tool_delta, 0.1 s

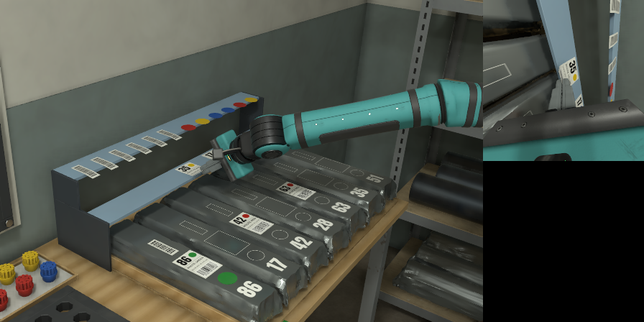R -53 646 1298, -64 62 45, -51 -79 35, 0. Camera 782, 2 43 90, 100 -5 0

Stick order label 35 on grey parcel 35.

R500510493500500500499
